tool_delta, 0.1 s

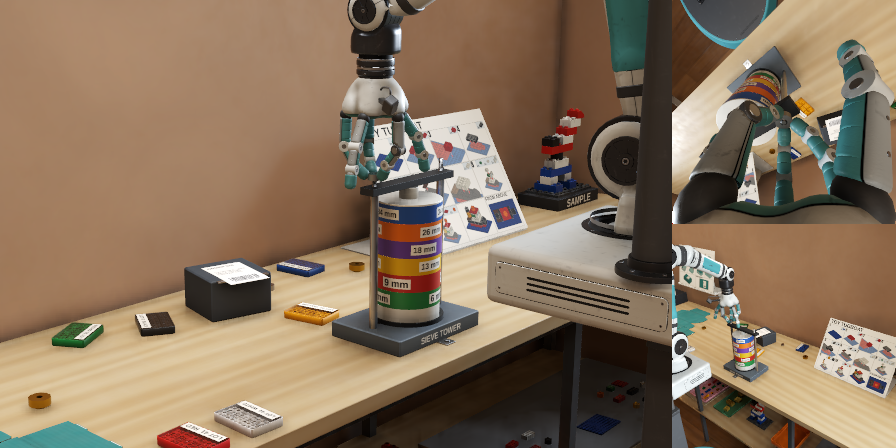R 62 354 1730, 0 100 0, -73 0 68, 16, tips 0 -15 147, 89 -29 145, 9 13 147, -10 14 146, -89 -29 145. Base. Camera 646, 0 25 97, 100 0 0

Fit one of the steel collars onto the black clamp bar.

R500500510500500500485t500512494i500500500m493490494r507493495l500500500 B500500500
